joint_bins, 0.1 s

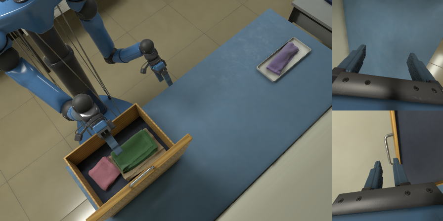R joints -16 51 101 -16 -83 -82, 757 -91 1433, 94 -3 -34, -34 1 -94, 27. L joints 27 1 133 16 -101 69, 472 349 1096, 57 -1 -82, -82 2 -57, 94. Torso joints 786. Base. Camera 1155 -110 2425, -37 23 -90, 65 76 -7

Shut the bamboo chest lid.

129 132 112 129 140 131 64 128 128 128 128 128 128 255 128 128 128 128
